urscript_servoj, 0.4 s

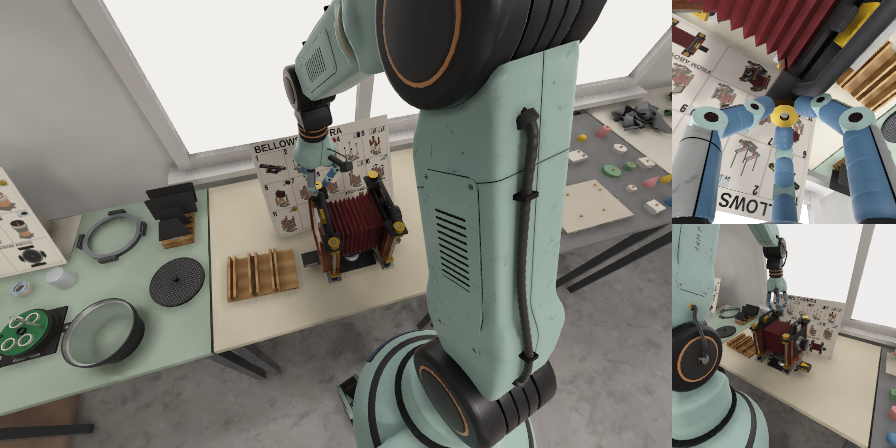R joints 0 20 105 0 50 -81, 471 3 259, 0 0 -100, 14 99 0, 22, tips 0 -18 147, 17 10 147, -17 10 147. Torso joints 310. Base. Camera 33 177 771, 50 -26 -83, -46 -89 0
servoj([-0.0066, 0.3434, 1.8310, 0.0011, 0.8726, -1.4199])
rq_move(215)
set_thumb([0.000, -0.018, 0.147])
set_index([0.017, 0.010, 0.147])
set_middle([-0.017, 0.010, 0.147])
set_torso([0.310])
set_base([0.000, 0.000, 0.0000])

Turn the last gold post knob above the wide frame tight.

servoj([-0.0107, 0.3433, 1.8319, -0.0047, 0.8717, -0.7458])
rq_move(246)
set_thumb([0.000, -0.005, 0.141])
set_index([0.004, 0.002, 0.139])
set_middle([-0.003, 0.001, 0.139])
set_base([0.000, 0.000, 0.0004])
